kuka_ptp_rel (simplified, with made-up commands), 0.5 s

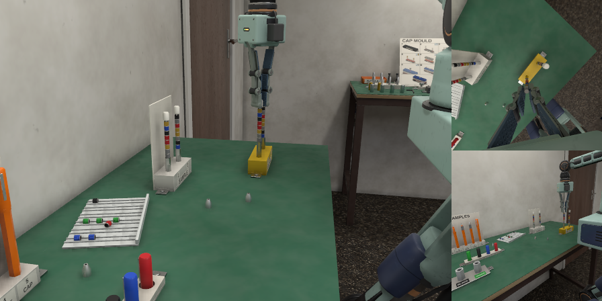R joints 91 68 91 114 110 -82 -120, 396 -234 179, 0 0 -100, -62 -79 0, 11. Torso joints 344. Base. Camera 298 717 340, 18 -94 -29, -98 -18 0

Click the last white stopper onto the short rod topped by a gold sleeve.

PTP_REL {A1 -0.13, A2 0.40, A3 -0.81, A4 0.33, A5 -0.71, A6 0.65, A7 0.24}
GRIP(0.0)
